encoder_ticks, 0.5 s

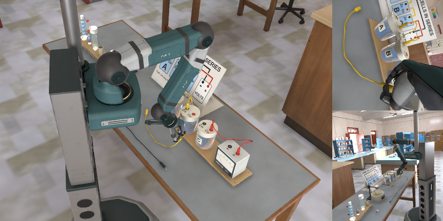R joints -14 75 136 -66 -40, 348 63 86, 18 -35 -92, 69 71 -14, 1, tips 17 34 107, 19 55 107, 6 45 63. Torso joints 888. Base. Camera -8 -966 1293, 19 70 -69, 97 -22 5
1884,2903,3591,1297,1591,1,17,34,107,19,55,107,6,45,63,888,0,0,2048

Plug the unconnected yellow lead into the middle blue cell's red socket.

2014,3087,3464,1119,1550,0,19,49,99,21,43,101,6,45,63,888,0,0,2048
